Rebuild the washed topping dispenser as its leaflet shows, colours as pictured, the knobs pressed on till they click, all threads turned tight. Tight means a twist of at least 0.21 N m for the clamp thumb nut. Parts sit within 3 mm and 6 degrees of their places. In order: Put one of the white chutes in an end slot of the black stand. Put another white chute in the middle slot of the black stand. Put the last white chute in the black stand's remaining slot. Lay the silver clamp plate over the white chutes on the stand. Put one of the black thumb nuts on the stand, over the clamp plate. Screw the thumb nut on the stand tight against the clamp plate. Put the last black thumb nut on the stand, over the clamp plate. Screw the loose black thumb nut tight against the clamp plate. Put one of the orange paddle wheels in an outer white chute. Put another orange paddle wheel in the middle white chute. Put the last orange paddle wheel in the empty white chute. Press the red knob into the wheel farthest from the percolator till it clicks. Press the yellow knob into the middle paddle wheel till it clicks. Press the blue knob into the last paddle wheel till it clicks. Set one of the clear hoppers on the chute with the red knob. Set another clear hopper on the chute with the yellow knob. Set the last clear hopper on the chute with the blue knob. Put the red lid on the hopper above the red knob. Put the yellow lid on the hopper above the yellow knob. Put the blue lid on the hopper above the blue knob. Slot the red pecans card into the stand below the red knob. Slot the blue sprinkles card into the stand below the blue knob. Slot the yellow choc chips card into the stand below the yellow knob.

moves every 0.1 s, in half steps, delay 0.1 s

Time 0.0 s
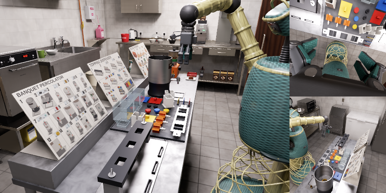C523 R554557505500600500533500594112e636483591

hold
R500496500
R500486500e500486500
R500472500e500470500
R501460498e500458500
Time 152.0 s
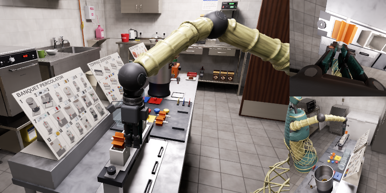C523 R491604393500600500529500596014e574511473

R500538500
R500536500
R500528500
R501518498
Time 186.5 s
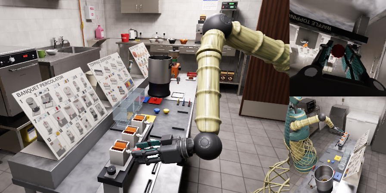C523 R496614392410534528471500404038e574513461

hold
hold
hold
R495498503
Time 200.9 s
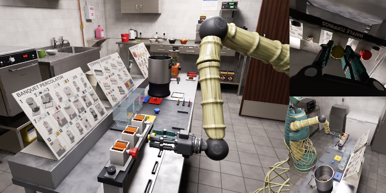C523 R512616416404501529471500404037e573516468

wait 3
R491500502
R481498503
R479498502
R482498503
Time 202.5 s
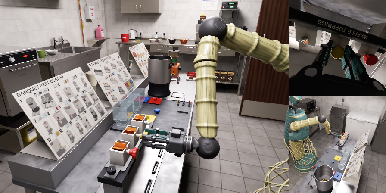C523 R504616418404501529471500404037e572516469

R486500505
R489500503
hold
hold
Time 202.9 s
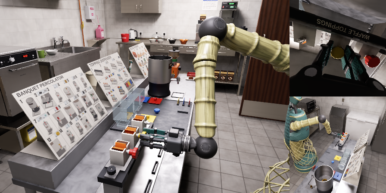C523 R502615419404501529471500404037e572516469

R502500499
R509500498500500500500
R511500497
R511500497e499502502
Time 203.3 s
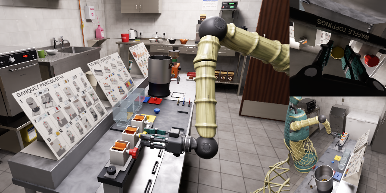C523 R503615418404501529471500404037e572516468

Re499504504
hold
R507498496
hold
hold
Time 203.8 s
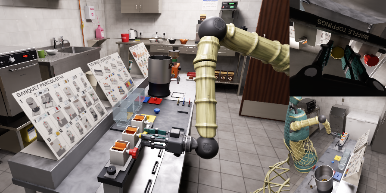C523 R503615418404501529471500404037e572516469

R502498499
R496500501
hold
hold
hold
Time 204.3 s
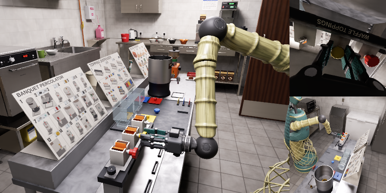C523 R503616418404501529471500404037e572516469

R500498500500500500515
hold
hold
R500500500
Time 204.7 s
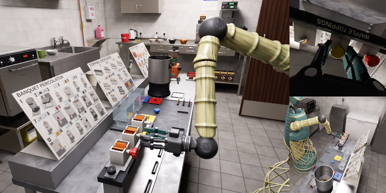C523 R503615418404501529471500404052e572516469

hold
hold
Re495512517
Re487532546
Re484546564
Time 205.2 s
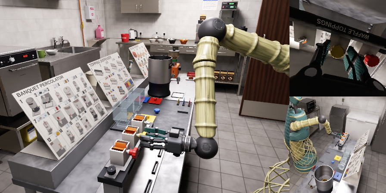C523 R503615418404501530470500404052e571519473

Re485554569
Re487556561
Re490554558
Re494548546
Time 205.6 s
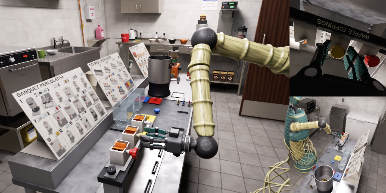C523 R503615418405501530470500405052e568530487

hold
R500500500
hold
hold
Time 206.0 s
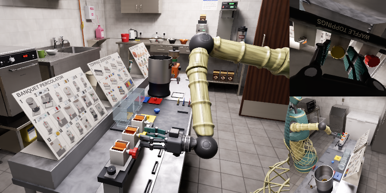C523 R503615418404501529471500404052e568534490

hold
R514500495e501486482
R528500489e503468459
R545498485e507450444
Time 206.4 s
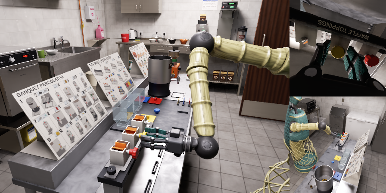C523 R505616418404501529471500404052e568530486

R559500487499500498500e512444435
R566502495493500494500e516440440
R566504508488500492500e519438453
R557506528483502487500e519444491
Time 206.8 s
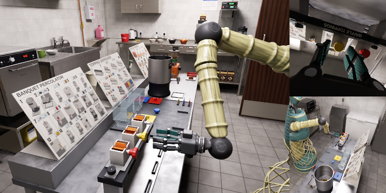C523 R519616417404505528472496404052e572517474

R541510547479500484500
R521512566474500481500
R506514578469500477500e517484627
R498512584467498476500e526486646
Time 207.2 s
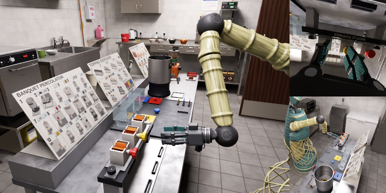C523 R524619430406523525471483406052e575511490

R497512586469498477500e535488644
R497512586469498477500e545490645
R498514584469498477500e552496643
R498514582470498475500e561494639
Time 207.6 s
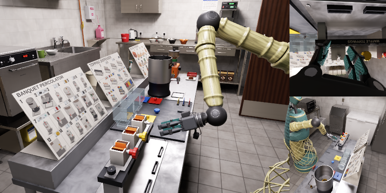C523 R524621446410541518468469411052e581509513

R498512584471500476500e568496631
R498510584471504476500e571498619
R498512584472504474500e574496607
R497514586474506472500e572494592
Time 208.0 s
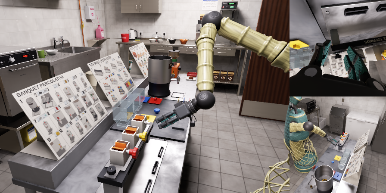C523 R523624466421561507459456420052e598509547

R497512586475508470500e570490577
R498512582475508470500
R498512582474508472500
R498512582476508473500
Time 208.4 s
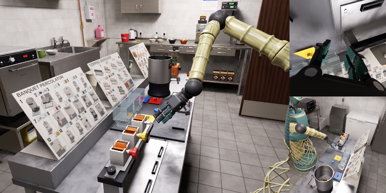C523 R523627484436577498444452432052e612506561

R498510582477508471500
R499510572480508474500e528454495
R498506562484508477500e516460488
R498508560485508477500e513484499
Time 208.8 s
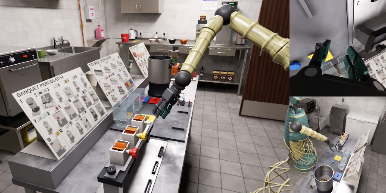C523 R522630500451587489432455443052e619498562

R495506563487510478500e524522534
R499510564488510476500e533556561
R501512571487510473500e533572567
R500512577486512469500
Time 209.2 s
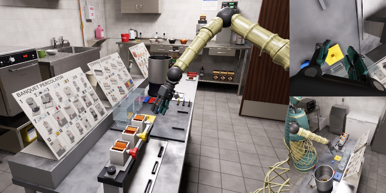C523 R521632515466593483420462453052e626507573

R499512581486512467500
R499512581486514467500
R501512581486514467500
R499510579488512468500
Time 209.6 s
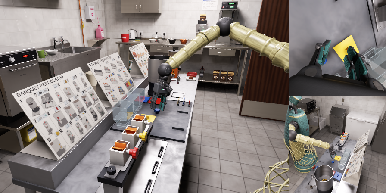C523 R521634530485596477410477463052e628517579

R499510570490510470500
R498508562490510475500e485536502
R498506551493510479500e485530500
R500504539496508484500
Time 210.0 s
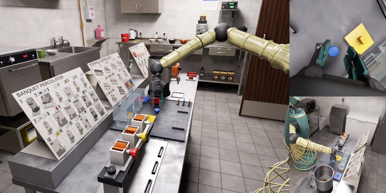C523 R521636545503595469404494472052e626526581

R499504525497504489500
R501502513
R501500504501500498500
hold
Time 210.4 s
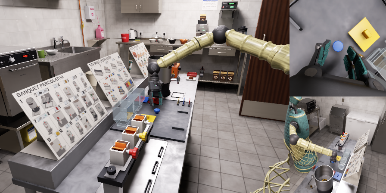C523 R521637550508594467403500474052e624529580

hold
hold
R500498500
R501498498
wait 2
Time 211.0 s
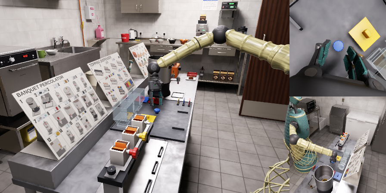C523 R521637550508594467403500474052e624529580

hold
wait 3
R502514492
R502530486
R504538485
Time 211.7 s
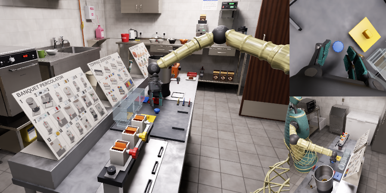C523 R521640549508594467403500474052e623530580

R504536486
R503526490500500500500
R502514492
hold
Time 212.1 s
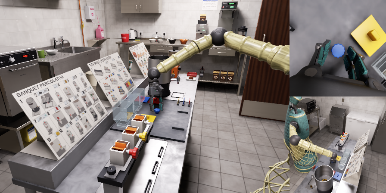C523 R522645547509594467403500474052e621532579

hold
R501500498500500500475
hold
hold
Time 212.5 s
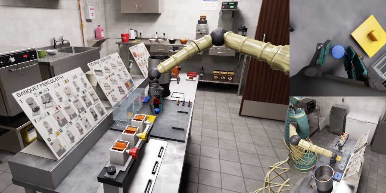C523 R522646547509594467403500474040e621533579

hold
hold
R500498500
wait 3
R500486494
R499474487501498504500
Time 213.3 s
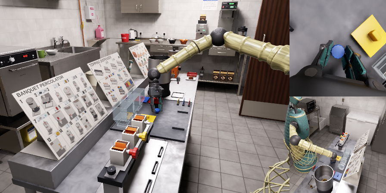C523 R522646547509594467403500474038e621533579

R500464477504494509500
R501460467506492514500e519470505
R500456456510490517500e524464504
R498456446511488522500e521458499
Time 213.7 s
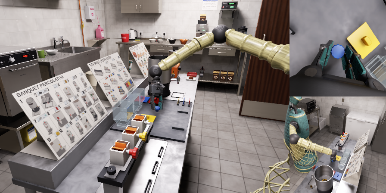C523 R522638541503596471405493470038e625526580

R499464435512486526500e515450492
R497472429513486528500e509450488
R497478427512484530500
R497480427512484530500
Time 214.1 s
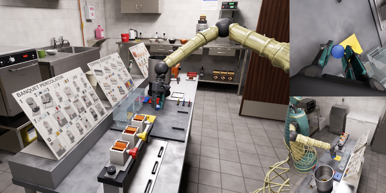C523 R521631527486597479411478459038e627515577

R499482429515484529500
R497480427517486529500
R497480427517486528500e474426435
R499480427520486526500e469426425
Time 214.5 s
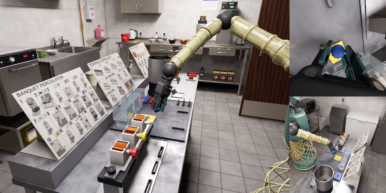C523 R520628512467593487423465446038e623500567

R499480427522486525500e466432420
R499480427522486525500e466454435
R499482427522486525500e471486461
R499482429524486525500e473508478
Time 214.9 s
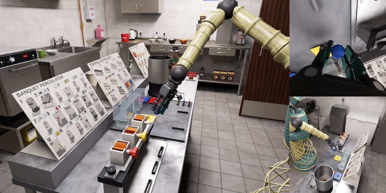C523 R521623497451587497437462433038e616491553

R497482429524488525500
R497480427524488525500
R497478427524488525500
R497480427527488524500
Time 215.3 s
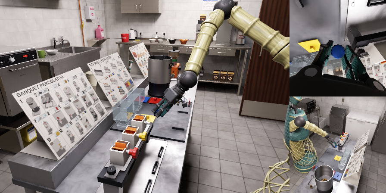C523 R520619481436576507451465420038e608492546

R499482429527490522500e449498428
R499482427529492522500e446496417
R499482427530494521500e446492400
R499482427530496521500e450488387
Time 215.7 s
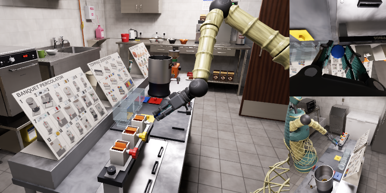C523 R520616468424564514461473412038e600491533

R499482427532496521500e454490382
R500484432530494521500e460494381
R500492438526496518500e464502391
R498500446523496515500e468510404
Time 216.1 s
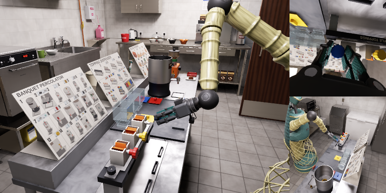C523 R520612451414545524468490406038e589489503

R499504458520496512500e476512423
R500506469514498508500e481514441
R501508482507500506500
R500510492503500503500
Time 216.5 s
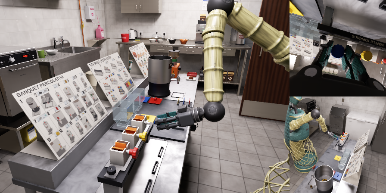C523 R520613442411535527470499404038e585492491

hold
hold
R501500498
hold
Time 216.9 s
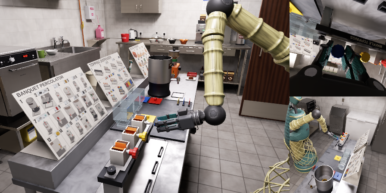C523 R520614442410534528470500404038e584492490

hold
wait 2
R501500502
hold
R500500500
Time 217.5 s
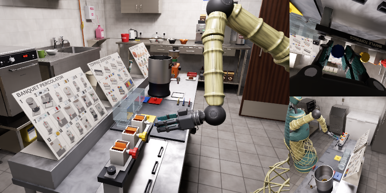C523 R520614442410534528470500404038e584493490

hold
hold
hold
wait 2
R491500502
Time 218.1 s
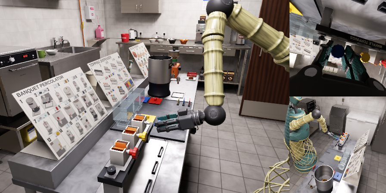C523 R520614442410535528470500404038e584493490

R480500505
R478500506
R484500506
R486500505
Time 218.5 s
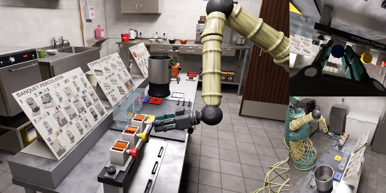C523 R516614443410535528470500404038e584493490

R486500505e498506508
R486500505e499506510
R486500505
hold
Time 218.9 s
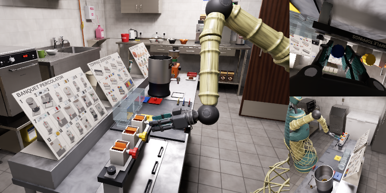C523 R513614444410535528470500404038e584494491

hold
R500498500
hold
hold
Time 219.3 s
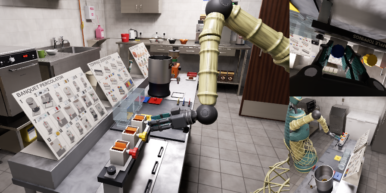C523 R512614444410535528470500404038e584494491

R493500502
R489500503
R489500503
R491500504
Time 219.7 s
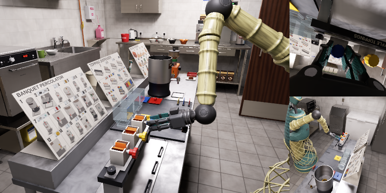C523 R510614445410535528470500404038e584494492

hold
hold
R502498499
R509498496
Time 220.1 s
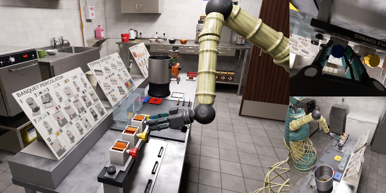C523 R510614445410535527471500404038e584494492

R512500495
R509500496
R509500496
hold
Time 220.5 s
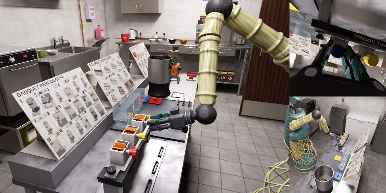C523 R511614445410534527471500404038e584493491

hold
R502500499e498504506
R496500501
R496500501500500500500
hold
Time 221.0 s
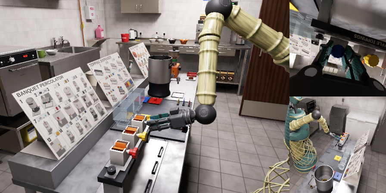C523 R511614445410534528470500404038e584494492

hold
hold
R500498500500500500514
hold
hold
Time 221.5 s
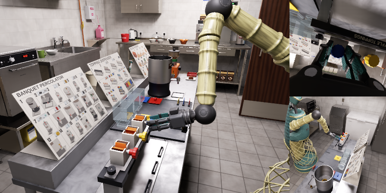C523 R511614445410534528471500404044e584494492

hold
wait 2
R509492496
R521480493
R529468493496502499500
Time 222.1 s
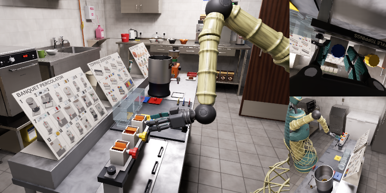C523 R512613444410534528471500404052e585492491

R534462499493504496500e523468523
R532458505489506495500e527466537
R526460509484508491500e532468548
R514466518478512490500
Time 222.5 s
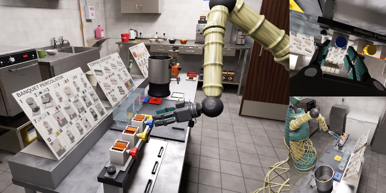C523 R518606444412538528468496405052e589486496

R498474529472514488500
R484486537470514488500
R472496542469514485500
R466502542469516485500e519520584
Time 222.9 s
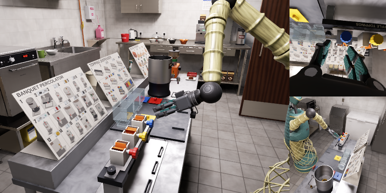C523 R518600451419552528457480412052e596484514

R463502544469516485540e516526579
R463506544471518486540e514526570
R463506546471518486540
R463506544473520486532
